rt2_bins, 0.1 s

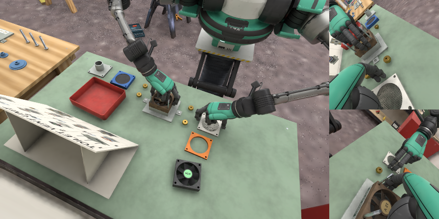R 421 -197 874, 1 0 -100, 9 100 0, 80, tips 15 0 125, 23 95 126, 7 95 125, -10 40 64, -21 39 58. L 445 12 842, 1 -1 -100, 10 99 -1, 88, tips 14 5 125, 24 -98 126, 6 -97 125, -10 -43 56, -22 -42 51. Camera 878 -85 1421, -59 -13 -80, -30 95 7

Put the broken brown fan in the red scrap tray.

0 128 128 128 128 128 127 85 128 129 128 128 128 128 128 127 128 128 128 127 128 128 127 131 128 134 128 128 133 0 128 128 128 128 127 128 128 128 128 128 128 130 128 129 129
